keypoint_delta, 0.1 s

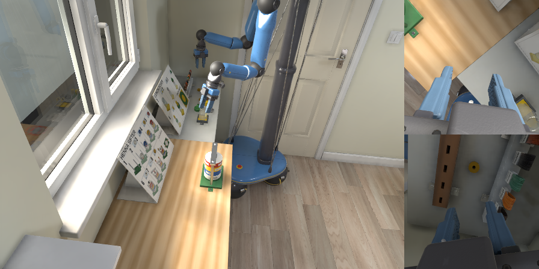R 21 884 1970, 0 100 0, -95 0 -32, 38. L 48 836 1321, -24 95 -20, -55 3 83, 50. Base. Camera 1076, 2 61 79, 100 -4 0

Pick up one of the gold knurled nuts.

R500500499500500501500500501 L500508518500501502502502503 B500501500
